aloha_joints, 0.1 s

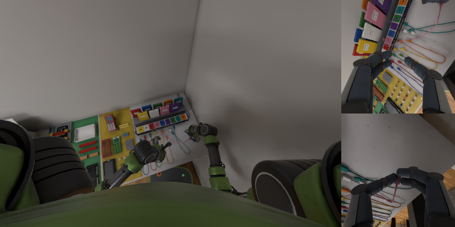R joints -4 -16 102 35 -66 121, 382 -136 55, -5 3 -100, -57 -82 0, 0, tips 0 -9 130, 12 6 129, -12 11 131. L joints -44 -35 139 12 -87 73, 286 77 215, 62 2 -78, -64 -57 -52, 26, tips 0 22 146, 12 -21 146, -12 -21 147. Torso joints 816. Base. Head 3 62. Camera 95 4 953, 47 2 -88, 5 -100 0
[-0.773, -0.613, 2.432, 0.203, -1.516, 1.280, 0.21, 0.000, 0.022, 0.146, 0.012, -0.021, 0.146, -0.012, -0.021, 0.147, -0.072, -0.277, 1.786, 0.619, -1.145, 2.108, 0.00, 0.000, -0.009, 0.130, 0.012, 0.006, 0.129, -0.012, 0.011, 0.131, 0.816, 0.000, 0.000, 0.000, 0.049, 1.080]

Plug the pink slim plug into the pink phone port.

[-0.834, -0.467, 2.347, 0.249, -1.558, 1.350, 0.21, 0.000, 0.022, 0.146, 0.012, -0.022, 0.147, -0.012, -0.021, 0.147, -0.094, -0.209, 1.772, 0.725, -1.347, 2.102, 0.00, 0.000, -0.005, 0.128, 0.012, 0.006, 0.129, -0.012, 0.006, 0.129, 0.816, 0.000, 0.000, 0.000, 0.048, 1.079]
